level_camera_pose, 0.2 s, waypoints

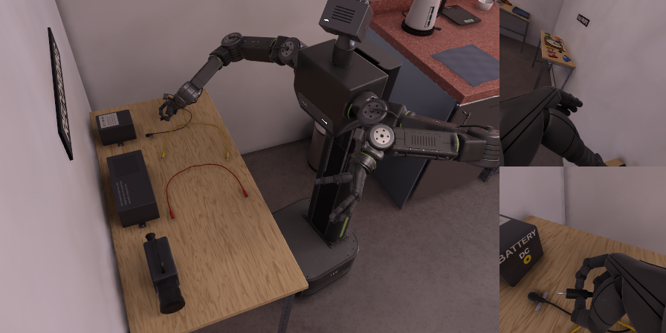R -328 1105 1296, -41 85 -33, -36 18 91, 2, tips 13 27 91, 23 46 91, 5 37 53, -8 35 48, -18 35 43. L 204 743 595, -90 38 -22, -29 -16 94, 81, tips 13 10 103, 18 -89 104, 3 -89 105, -11 -90 102, -24 -88 86. Base. Camera 1168, 2 73 68, 100 -3 0
R418776574459585467464518591002t500500500i500500500m500500500r500500500l500500500 L551686399410538478471484594081t500500500i500500500m500500500r500500500l500500500 B500500500

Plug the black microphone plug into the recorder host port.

R429776556463582456465532588000t505510495i495491494r500499501l500499501 B500501500
